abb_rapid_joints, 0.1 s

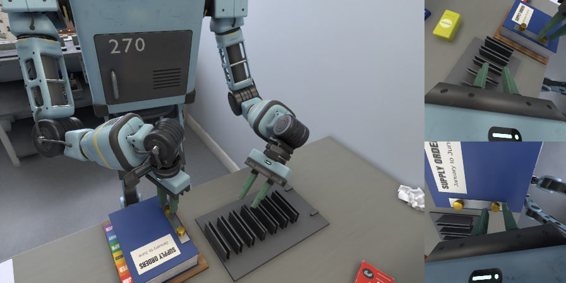R joints 42 5 -46 95 25 -110 114, 403 -37 829, 1 0 -100, -90 -44 -1, 30. L joints 25 14 -6 99 53 -82 125, 476 160 848, 29 -65 -71, -92 -40 0, 30. Torso joints 495. Base. Camera 852 -145 1385, -71 35 -61, 39 92 7
T_ROB_R: MoveAbsJ [41.8,4.7,-46.1,94.6,24.6,-110.3,114.3], vmax, fine, tool0;
T_ROB_R: g_MoveTo 30.2;
T_ROB_L: MoveAbsJ [24.6,13.8,-5.7,98.5,52.9,-82.5,125.2], vmax, fine, tool0;
T_ROB_L: g_MoveTo 30.2;
Set_torso [495.0];
Set_base [0.0,0.0,0.0];

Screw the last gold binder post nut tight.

T_ROB_R: MoveAbsJ [48.0,8.7,-53.0,95.6,34.0,-109.0,93.7], vmax, fine, tool0;
Set_base [-0.1,0.0,0.0];
